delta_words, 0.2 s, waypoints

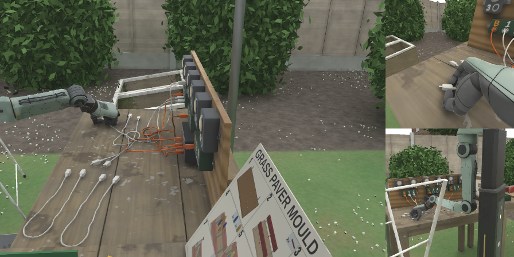R -381 614 1528, -18 85 49, 90 -6 43, 10, tips 23 36 128, 23 77 131, 8 53 89, -13 48 79. Base. Camera 613, 1 38 92, 100 -3 0

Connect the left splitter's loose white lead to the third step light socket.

R down 2 tipnear 1 close 1t499502501i501496500m500500500r500500500 B500500500
